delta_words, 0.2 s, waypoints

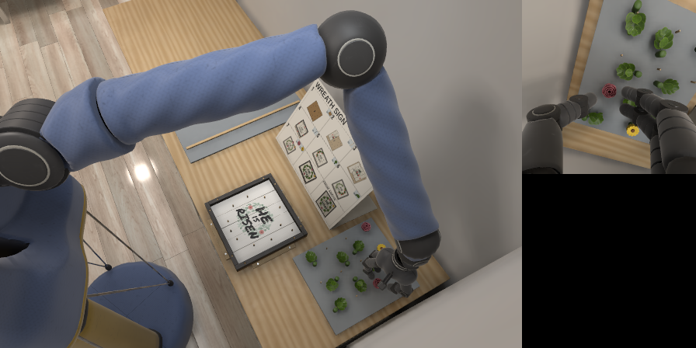R 343 1104 276, -1 100 -1, -68 0 73, 37, tips 0 -31 176, 15 29 178, -15 29 178. Base. Camera 1187, -1 87 50, 100 2 0

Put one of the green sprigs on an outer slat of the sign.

R right 33 down 12 away 9 cw 22 open 1t500500500i500500500m500500500 B500500500
